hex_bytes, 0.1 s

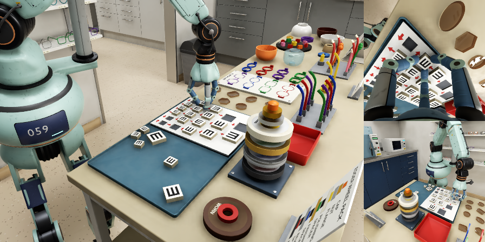R 69 457 860, 0 100 0, 93 0 -36, 28, tips 0 -21 146, 20 12 146, -19 11 146. Base. Camera 485, -1 52 85, 100 2 0

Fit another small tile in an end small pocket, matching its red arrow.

800800800800800800C9D8007DD8078288148077D7815809800800800
